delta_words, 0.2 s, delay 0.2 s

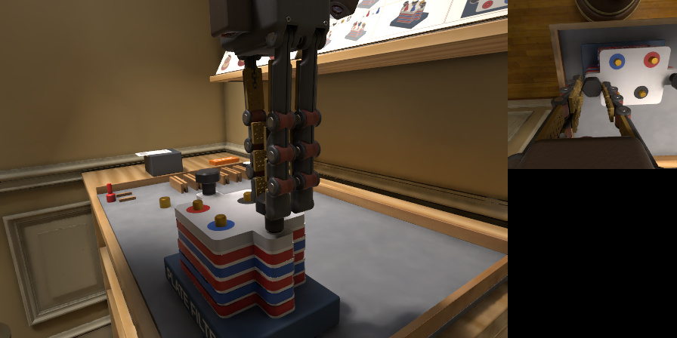R 15 80 272, 0 100 0, -53 0 85, 32. Camera 252, -1 23 97, 100 4 0

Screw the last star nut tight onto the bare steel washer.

R left 1 cw 3 open 10
